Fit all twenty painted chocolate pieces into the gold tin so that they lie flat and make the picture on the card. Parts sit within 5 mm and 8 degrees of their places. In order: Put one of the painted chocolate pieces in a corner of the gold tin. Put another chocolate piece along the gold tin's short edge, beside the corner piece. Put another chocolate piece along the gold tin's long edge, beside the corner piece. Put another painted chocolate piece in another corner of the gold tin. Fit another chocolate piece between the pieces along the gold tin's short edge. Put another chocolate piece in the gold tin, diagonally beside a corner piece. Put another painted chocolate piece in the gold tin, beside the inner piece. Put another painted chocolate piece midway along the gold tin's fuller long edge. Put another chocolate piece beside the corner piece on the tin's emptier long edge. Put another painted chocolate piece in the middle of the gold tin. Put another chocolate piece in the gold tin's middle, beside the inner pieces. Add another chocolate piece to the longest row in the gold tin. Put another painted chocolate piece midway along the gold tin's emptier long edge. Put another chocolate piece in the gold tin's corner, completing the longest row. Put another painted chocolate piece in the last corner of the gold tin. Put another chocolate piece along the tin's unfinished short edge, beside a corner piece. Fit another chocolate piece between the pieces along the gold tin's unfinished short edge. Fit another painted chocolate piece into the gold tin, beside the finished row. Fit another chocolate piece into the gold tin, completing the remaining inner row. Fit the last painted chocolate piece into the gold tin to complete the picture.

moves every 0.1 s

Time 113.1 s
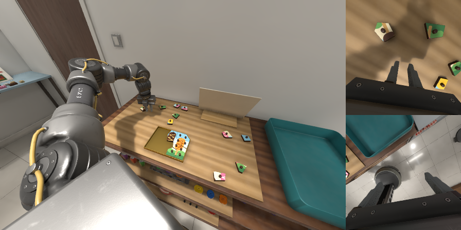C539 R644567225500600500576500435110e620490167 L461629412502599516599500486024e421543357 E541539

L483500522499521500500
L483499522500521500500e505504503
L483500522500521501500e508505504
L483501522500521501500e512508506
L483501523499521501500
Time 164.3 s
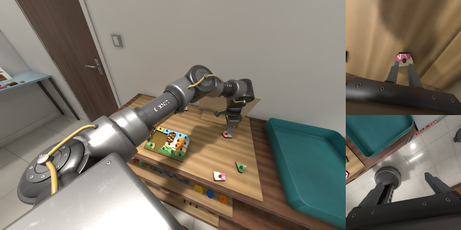C539 R644567225500600500576500435110e620491167 L586631363512599497520500598024e523545338 E541539

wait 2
L500500500
L500504500
L500512501
L500516501500501500500
L500515501
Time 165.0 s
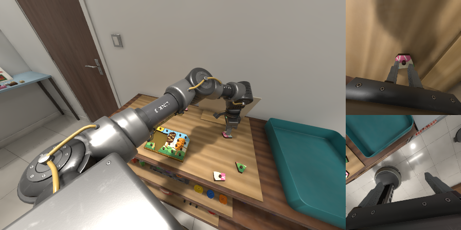C539 R644567225500600500576500435110e620491167 L586635364512599497520500598024e523548338 E541539

L500509500
hold
L500500500
hold
L500500500500500500484
hold
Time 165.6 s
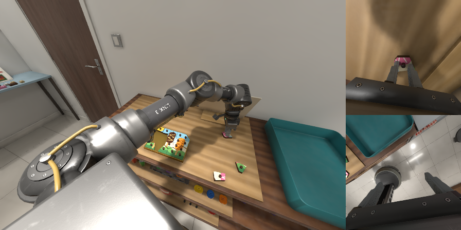C539 R644567225500600500576500435110e620491167 L586637364512599497521500598024e524550338 E541539

hold
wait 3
L500500500500500500497
hold
hold
L500488500500503500500
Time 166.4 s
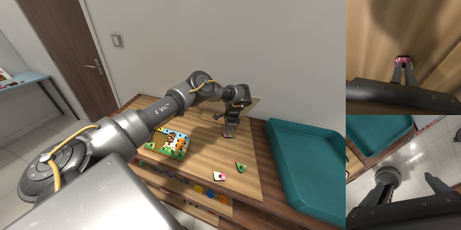C539 R644567225500600500576500435110e620491167 L587637364512599497521500598010e524550338 E541539

L499478500500507500500
L495477499500512500500
L490486498500516500500
L485491498500519500500
L481491499500520500500
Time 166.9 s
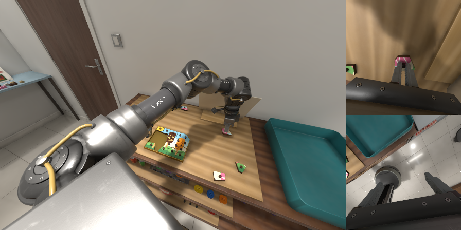C539 R644567225500600500576500435110e620491167 L582629363511599495544500590010e520542340 E541539

L479492498500521500500e478488515
L477494497500521500500e478491515
L477496497499520500500
L477498497499520500500
L477500497500521500500
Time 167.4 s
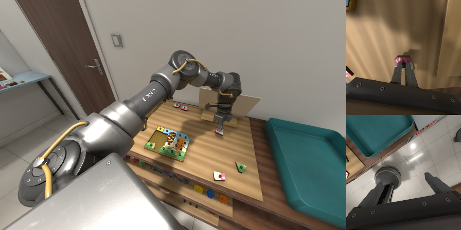C539 R644567225500600500576500435110e620491167 L571627362509599491573500569010e510537347 E541539

L477500497500521500500e483495510
L477499498500521501500e483496509
L477500498500520501500
L477500497500520500500
L476500497500520500500e482497509
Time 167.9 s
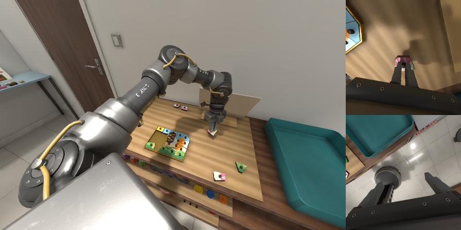C539 R644567225500600500576500435110e620491167 L560627361505599489592500539010e501534351 E541539

L477499497500521500500e483498508
L477500497500521500500
L477500498500520500500
L476500498500520500500e484499507
L477499498500521500500e484500507
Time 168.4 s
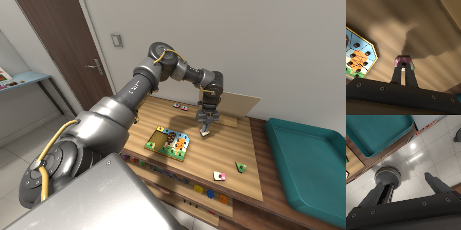C539 R644567225500600500576500435110e620491167 L548627359501599488600500504010e493532355 E541539

L477499498499521501500e485497505
L477499498500521501500e486496504
L477500497500520500500e483501506
L477500497500520500500
L476500498499521500500
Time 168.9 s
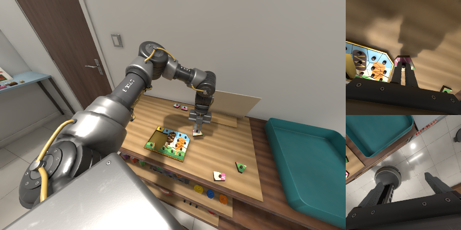C539 R644567225500600500576500435110e620491167 L537627358496599489595500469010e484532358 E541539

L476500498500521500500
L477500498500520500500e483501505
L477499498500520501500e483503505
L477500498500520501500e484500504
L477500498500521500500e484496502
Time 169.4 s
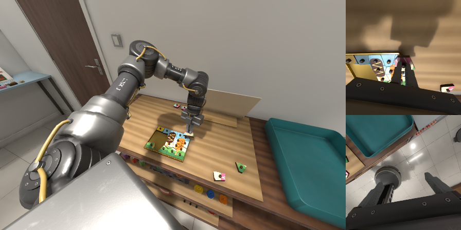C539 R644567225500600500576500435110e620491167 L526627357492599491578500438010e476531360 E541539

L477500498500521500500e484493501
L477500498500520500500
L478499498500520500500
L478499498500520500500
L477500498500520501500
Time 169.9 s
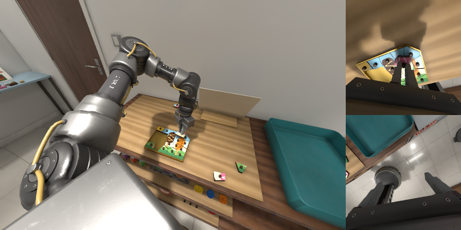C539 R644567225500600500576500435110e620491167 L514627356490599494552500414010e468528360 E541539

L477500498500521501500e481503503
L477500498500521500500e478507504
L477500498499521500500e477504503
L477500499500520500500e481499500
L478499499500520500500
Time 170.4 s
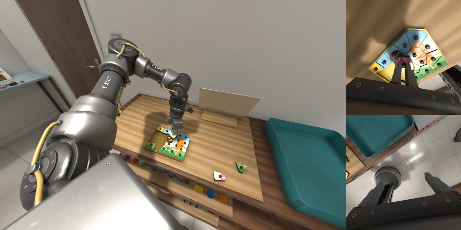C539 R644567225500600500576500435110e620490167 L503627356489599498518500402010e459529361 E541539

L477500498500520501500
L478499498500520500500
L477500498500521500500
L477500498500521500500
L477501498500520501500
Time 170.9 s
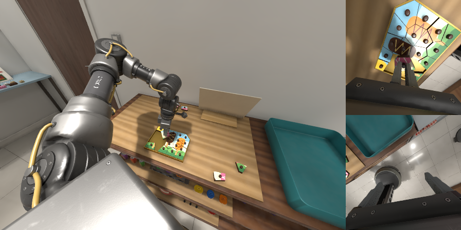C539 R644567225500600500576500435110e620490167 L492627355489599502483500402010e448529361 E541539

L478501498500520500500
L479501498500520500500e478501497
L478501498500521500500e477501496
L478502499500521500500e477503496
L480502499500520501500
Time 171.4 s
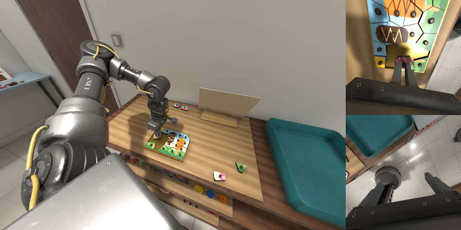C539 R644567225500600500576500435110e620491167 L481628354490599506449500414010e437531359 E541539

L483502499500520501500
L488501499500518500500
L492501499500515500500
L496502499500509500500
L498504500
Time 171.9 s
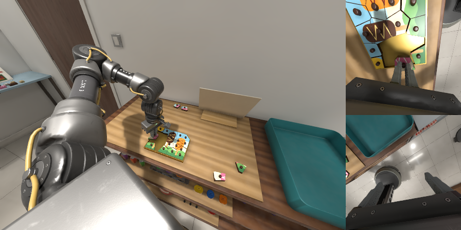C539 R644567225500600500576500435110e620491167 L476629354492599509430500429010e430533358 E541539

hold
hold
hold
hold
L500505500
L500510500
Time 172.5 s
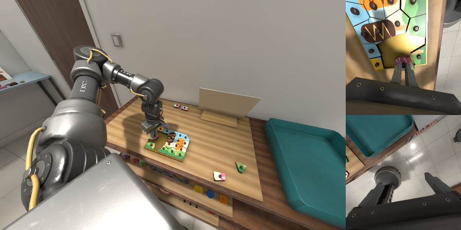C539 R644567225500600500576500435110e620491167 L476631354492599508430500429010e430534358 E541539

L500513500
L499511500
L498509499
L497507498
L497505498
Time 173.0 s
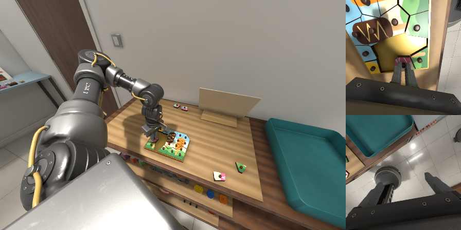C539 R644567225500600500576500435110e620491167 L475636353491599508430500429010e430537359 E541539

hold
L500501500
hold
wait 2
L500500500500500500514
hold
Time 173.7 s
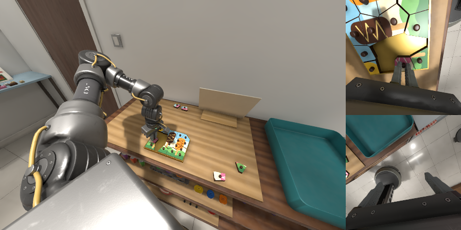C539 R644567225500600500576500435110e620491167 L475636353492599508430500429010e430538359 E541539

hold
hold
hold
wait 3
L500491500499496499500
L501483501498493498500e492488494
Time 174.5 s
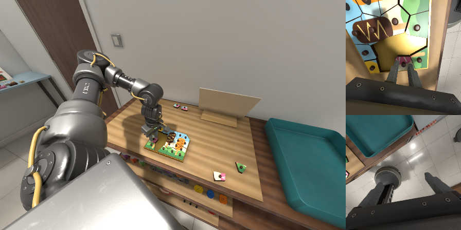C539 R644567225500600500576500435110e620491166 L475634353492599507432500427024e429538359 E541539

L505482509498488497500e491490495
L509487519497484496500e494494496
L514492531497481496500e498500500
L517495540497481495500e504501501
L519497545497480495500e507506504
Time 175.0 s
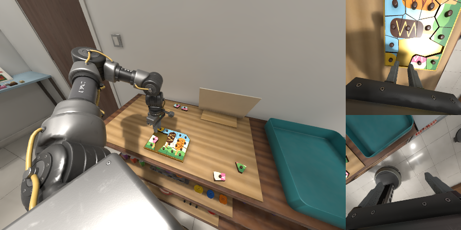C539 R644567225500600500576500435110e620490167 L481629367498600501455500410024e428535358 E541539

L519499545498480494500e509510505
L520500545498480494500e511509506
L520500546499480494500
L520500547500480494500
L520500547500480494500
